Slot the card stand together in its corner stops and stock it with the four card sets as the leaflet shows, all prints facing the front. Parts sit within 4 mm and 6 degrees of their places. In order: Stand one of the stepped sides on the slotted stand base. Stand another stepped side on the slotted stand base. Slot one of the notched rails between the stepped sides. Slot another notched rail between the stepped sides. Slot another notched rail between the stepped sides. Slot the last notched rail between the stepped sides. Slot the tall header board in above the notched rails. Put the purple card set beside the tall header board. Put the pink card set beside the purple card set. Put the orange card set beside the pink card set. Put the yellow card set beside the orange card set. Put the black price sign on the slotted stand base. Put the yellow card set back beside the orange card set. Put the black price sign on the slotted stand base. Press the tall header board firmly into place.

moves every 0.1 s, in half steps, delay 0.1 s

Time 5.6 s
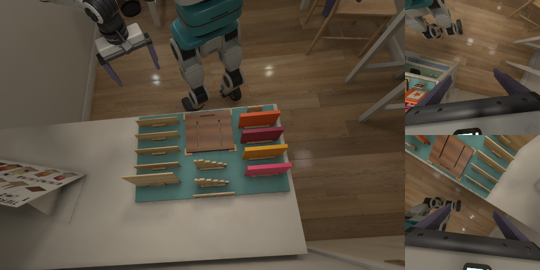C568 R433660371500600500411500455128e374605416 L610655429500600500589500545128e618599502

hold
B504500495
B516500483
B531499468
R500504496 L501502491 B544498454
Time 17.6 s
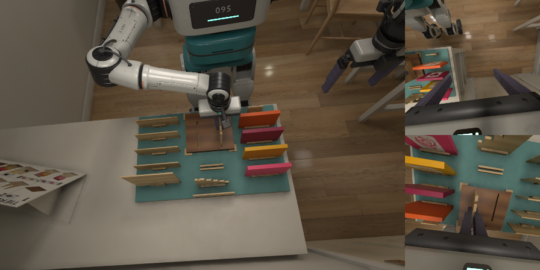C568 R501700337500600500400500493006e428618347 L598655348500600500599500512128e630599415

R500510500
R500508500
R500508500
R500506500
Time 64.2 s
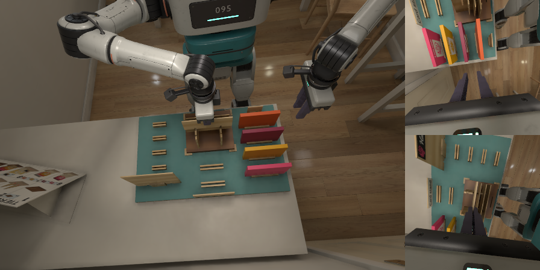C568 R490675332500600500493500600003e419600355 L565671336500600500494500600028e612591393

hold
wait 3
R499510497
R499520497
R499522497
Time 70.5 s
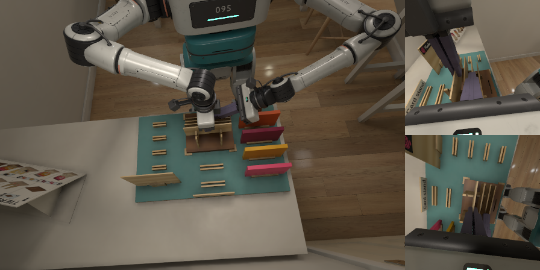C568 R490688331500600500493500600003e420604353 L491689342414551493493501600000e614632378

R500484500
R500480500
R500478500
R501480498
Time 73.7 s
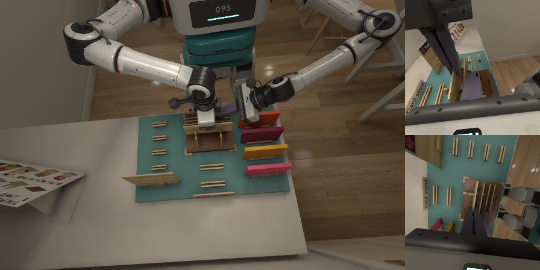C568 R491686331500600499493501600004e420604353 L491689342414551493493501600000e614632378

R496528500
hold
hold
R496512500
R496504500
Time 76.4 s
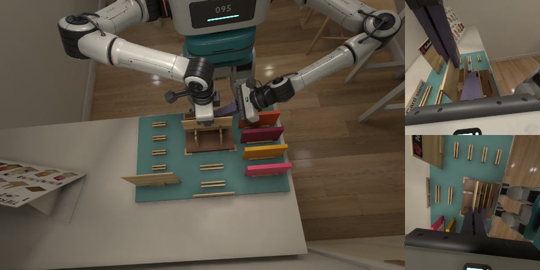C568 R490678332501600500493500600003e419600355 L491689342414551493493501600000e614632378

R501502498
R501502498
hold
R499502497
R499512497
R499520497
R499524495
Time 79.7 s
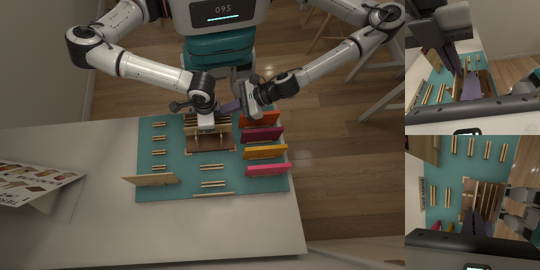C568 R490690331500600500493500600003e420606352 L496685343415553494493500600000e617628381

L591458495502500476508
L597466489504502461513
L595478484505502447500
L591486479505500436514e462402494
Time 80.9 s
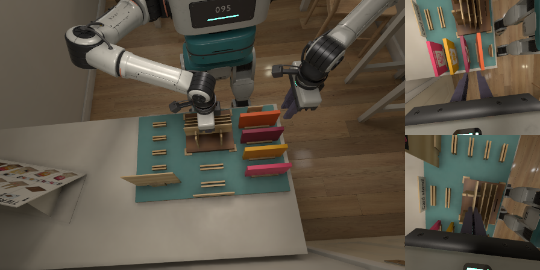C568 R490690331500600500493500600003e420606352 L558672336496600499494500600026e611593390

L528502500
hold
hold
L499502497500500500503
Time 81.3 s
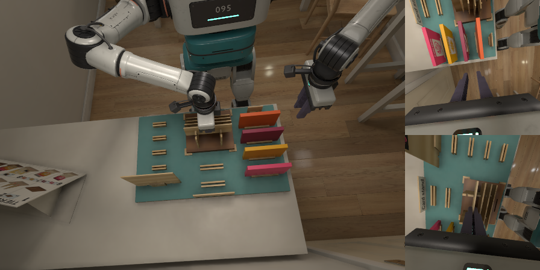C568 R490690331500600500493500600003e420606352 L565672336500600499494501600026e614593393

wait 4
L499502497
hold
hold
R498508499
R498502499501500503510 L499500497
L499500497
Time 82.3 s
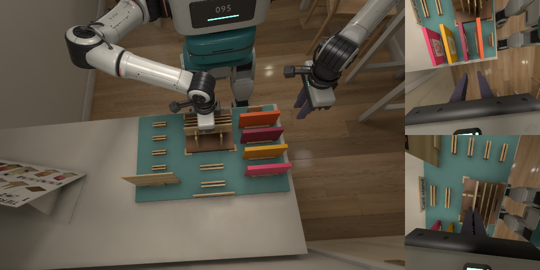C568 R490690331500600500493500600003e420606352 L565672336500600499494501600029e613593393

hold
hold
hold
R500500500500500500500
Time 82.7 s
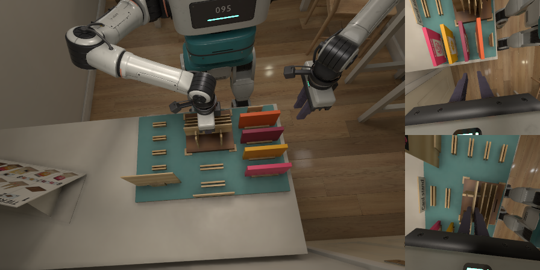C568 R490690331499600500493500600013e420606352 L565672336500600499494501600029e613593393

R502494501
R502476501
R498454496
R485440486e488472516
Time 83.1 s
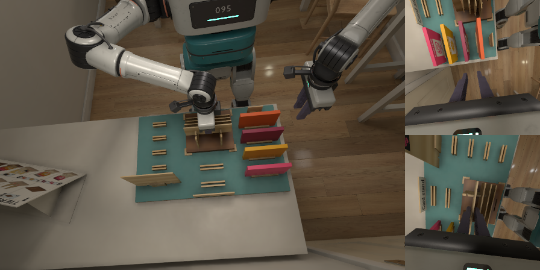C568 R490688331499600500493500600013e420605352 L565672336500600499494501600029e613593393

R469434473
R447442455
R430454441500500500503
R422468431
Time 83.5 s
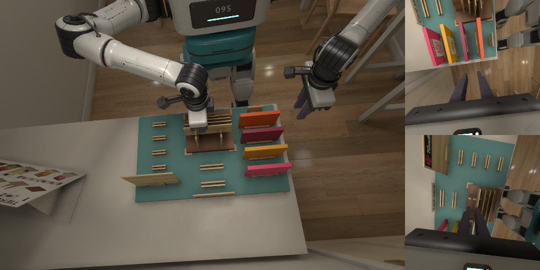C568 R484675325499600500493500600013e416601356 L565672336500600499494501600029e613593393

R421478429
R419484429
R419486429
R418492427e493508500
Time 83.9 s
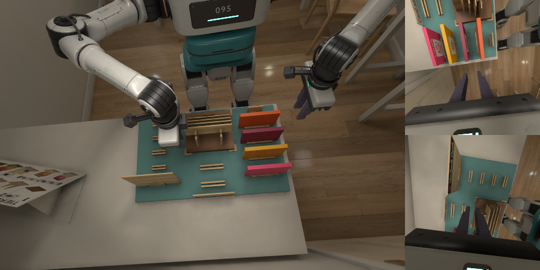C568 R467669310500600501493499600016e409603358 L565672336500600499494501600029e613593393

R418498427e499508497
R422506431
R430514438
R450526455
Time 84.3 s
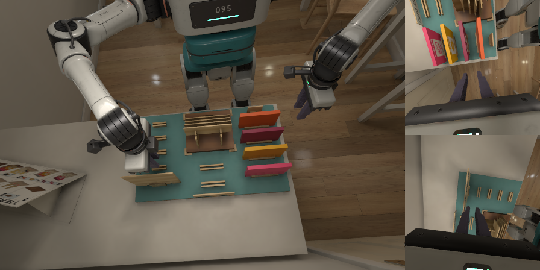C568 R449668294500600501493499600016e409606357 L565672336500600499494501600029e613593393

R473532475
R490524489
R498512496
hold
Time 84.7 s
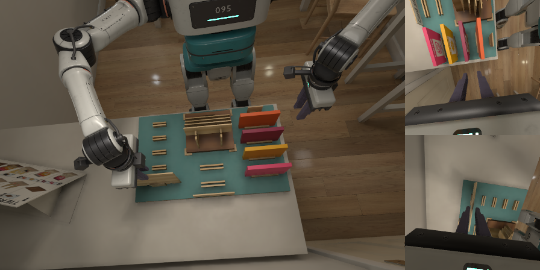C568 R442674287500600501493499600016e410610355 L565672336500600499494501600029e613593393

hold
hold
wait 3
R499498502
hold
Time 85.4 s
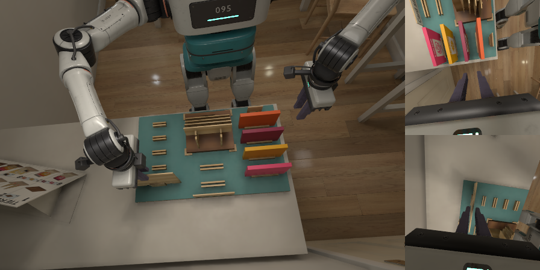C568 R442674287500600500493500600016e410610355 L565672336500600499494501600029e613593393

hold
hold
R502516501
R502530501
R500544500501500498500
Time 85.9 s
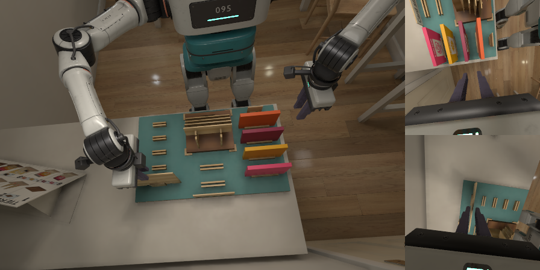C568 R442675288500600500493500600016e409610355 L565672336500600499494501600029e613593393

R498548499
R500542500
R500528500
R500514500
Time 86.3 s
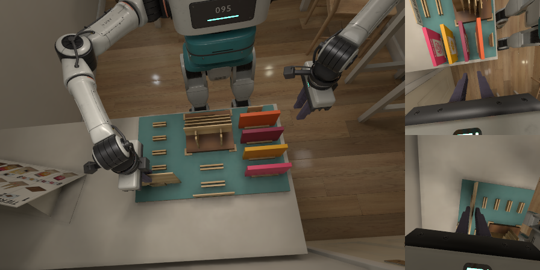C568 R442684288500600501493499600016e408614355 L565672336500600499494501600029e613593393

hold
hold
R500500500500500500484
hold
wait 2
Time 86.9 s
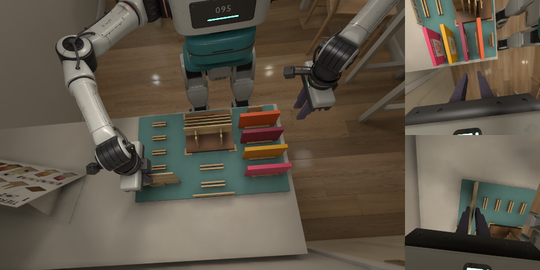C568 R442686288500600501493499600016e408615355 L565672336500600499494501600029e613593393

hold
hold
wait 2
R500478500
R500452500
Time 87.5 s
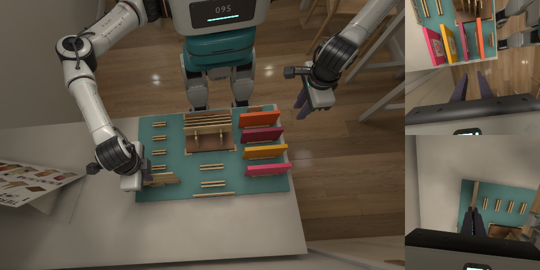C568 R441686288500600500493500600004e408615355 L565672336500600499494501600029e613593393

R502426501
R506414506e512460507
R524414519e513456510
R544422532e512456512
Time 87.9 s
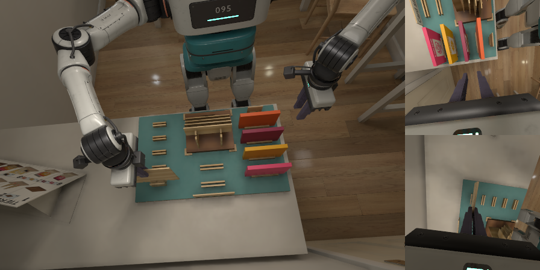C568 R442670288500600500493500600004e409609356 L565672336500600499494501600029e613593393

R560434544e506466513
R571444553e507468511
R575454558e513468510
R579458560
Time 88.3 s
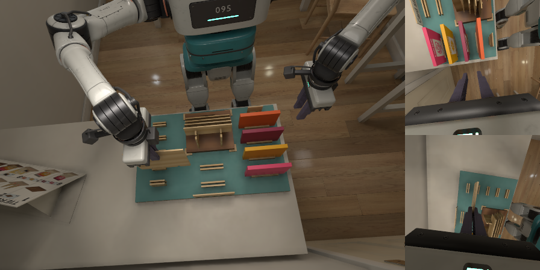C568 R456656299500600500493500600004e411601358 L565672336500600499494501600029e613593393

R580462561
R582466562
R582472562
R582476562
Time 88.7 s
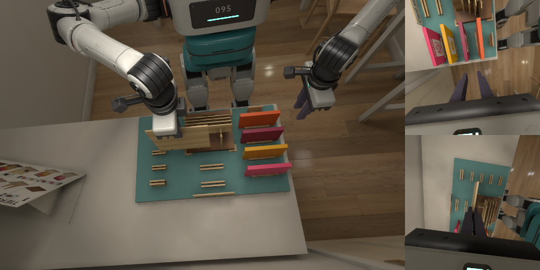C568 R474648312500600500493500600004e416594359 L565672336500600500494500600029e613593393

R577488559
R567500551e529482503
R545516533
R520526517
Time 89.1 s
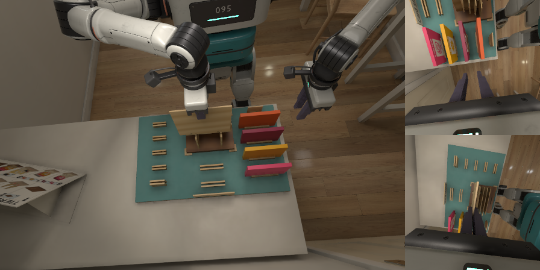C568 R489646324500600500493500600004e423590360 L565672336500600499494501600029e613593393

R507520504
hold
hold
hold
hold
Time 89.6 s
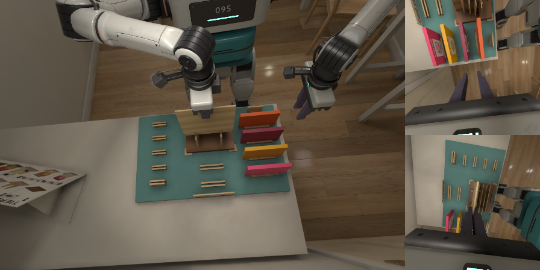C568 R491650325500600501493499600004e424590359 L565672336500600499494501600029e613593393

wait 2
R500508500
R497518501
R497522501
R497520501498500499500
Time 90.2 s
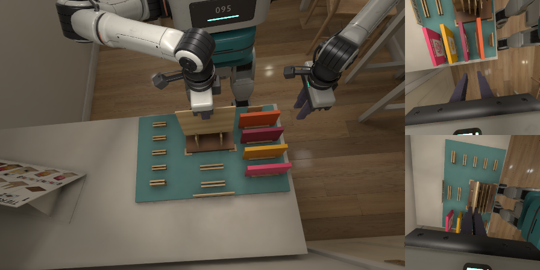C568 R491652325500600500493500600004e423591359 L565672336500600499494501600029e613593393

R498518499
R500516500
R499518502503500499500
R499516502
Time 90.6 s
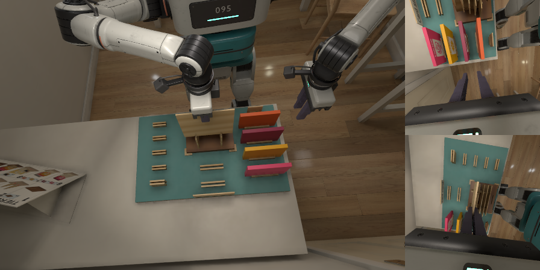C568 R490656325501600500493500600004e422593358 L565672336500600499494501600029e613593393

R500512500
hold
hold
hold
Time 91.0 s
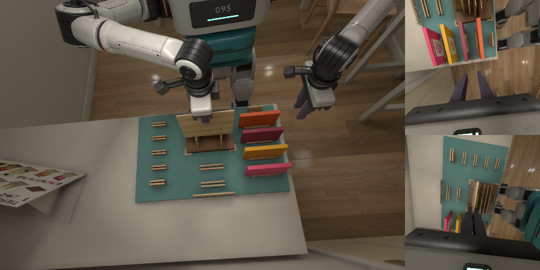C568 R490657326501600500493500600004e422594358 L565672336500600499494501600029e613593393

R500514500
R500520500
R500524500
R500524500502500501500
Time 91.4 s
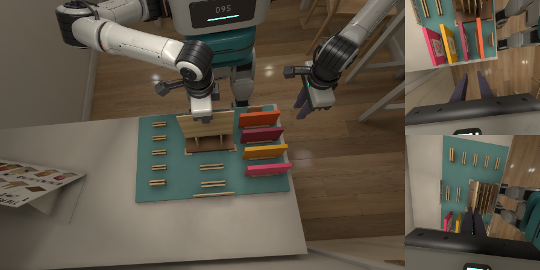C568 R490659325501600500493500600004e422594357 L565672336500600499494501600029e613593393

R500526500
R500530500
R499528502
hold
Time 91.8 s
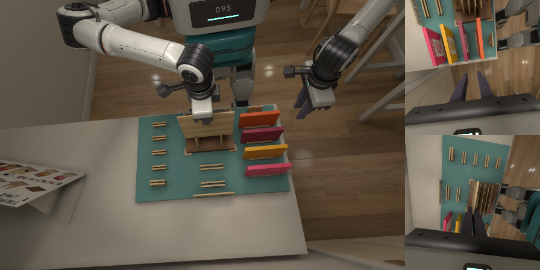C568 R491660326501600500493500600004e422595357 L565672336500600499494501600029e613593393

R502514501
hold
hold
R502514501
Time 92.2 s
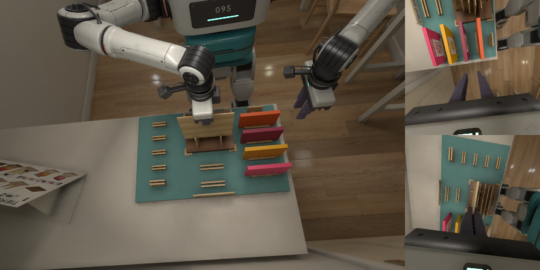C568 R490662326500600500494500600004e422595357 L565672336500600499494501600029e613593393

R502520501
hold
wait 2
R497508501
R496502500501500503510
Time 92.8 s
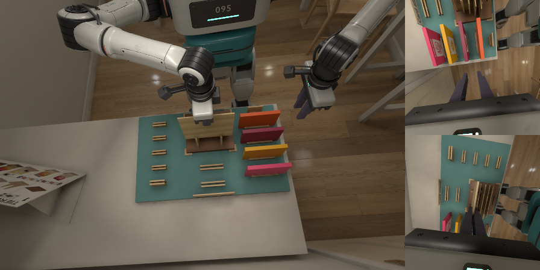C568 R491663326501600500494500600004e422596356 L565672336500600499494501600029e613593393

R497500501501500503509
R497500501
hold
R500496500 L497500498
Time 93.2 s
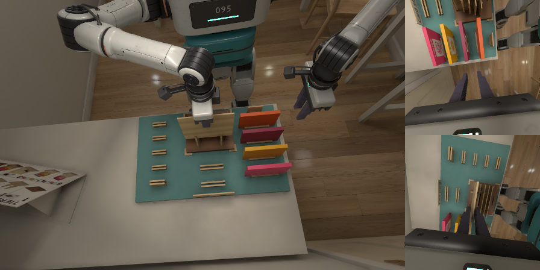C568 R490663326500600501494499600014e422596356 L565672336500600499494501600029e613593393

R500480500e503486506 L482502494
R500458500e506478510 L464502490
R498436499e508474514 L443504487
R495422501500500500508 L425510482
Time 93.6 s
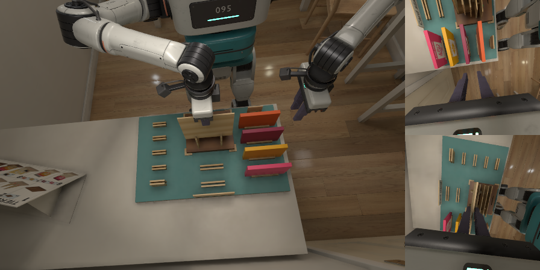C568 R490658326500600500494500600013e422593358 L561672335500600500494500600029e611592390

R476430505 L422520480
R453448505500500500523 L426532480
R427470506 L442550485e453512461
R408490511502500501531 L458562489e465516468
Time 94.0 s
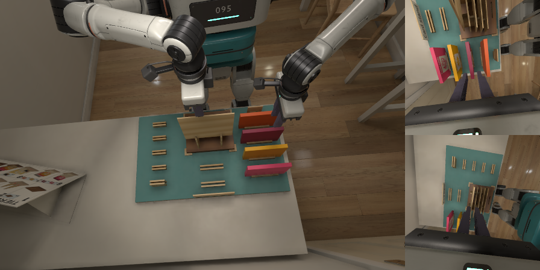C568 R485643326500600500493500600020e420589362 L545676330500600500494500600029e599593380

R400504513 L478556494
R401514514500500500515 L492542498
R401516514 L500526500
R400516513502500501515e429530542 L500512500
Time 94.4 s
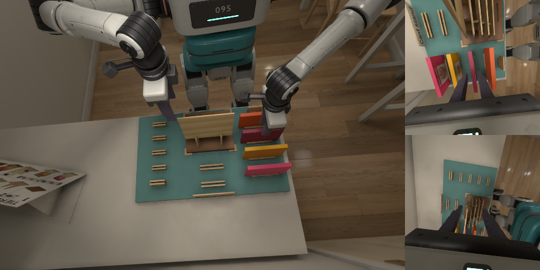C568 R464643329501600500493500600066e402593368 L539688329500600500494500600029e594596375

R401518511e436528546
R402518512501500503515 L500500500
R401518514
R400520513500500500515
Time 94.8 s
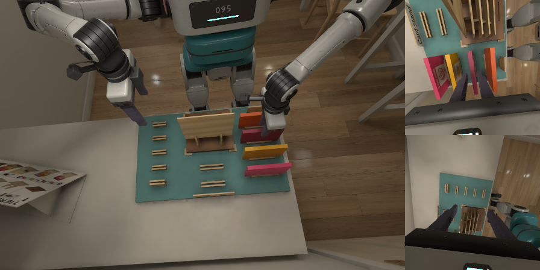C568 R442647331500600501493499600097e387600378 L539689329500600500494500600029e594597375

R401522511
R402522512501500503512
R408526511501500503500
R418528510502500501504
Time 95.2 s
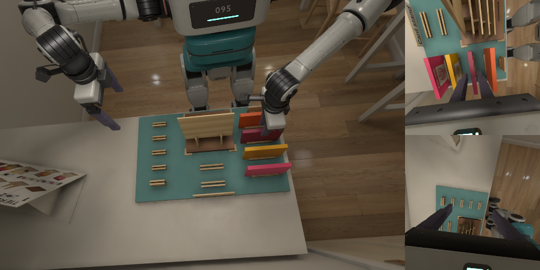C568 R420652334501600500493500600124e376611389 L539689329500600499494501600029e594597375

R439530509
R465528505
R486520501
R497510501499500502500
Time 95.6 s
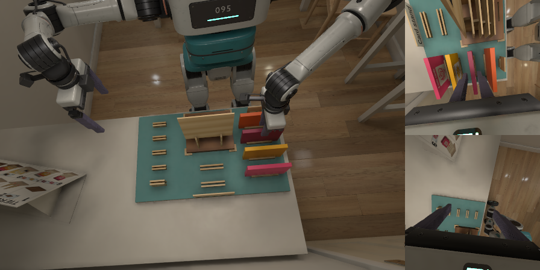C568 R407658336501600501493499600128e371619395 L539689329500600499494501600029e594597375

R500504500
hold
hold
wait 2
L502500501
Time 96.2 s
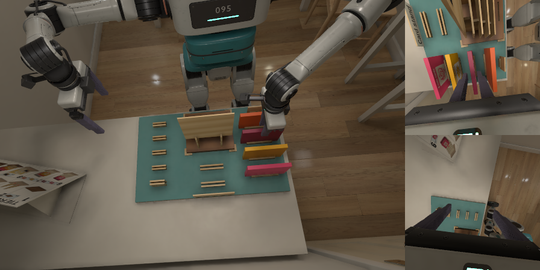C568 R406659336500600501493499600128e371619396 L539689329500600499494501600029e594597375

L501500503
hold
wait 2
L500510500
L500520500502500501500
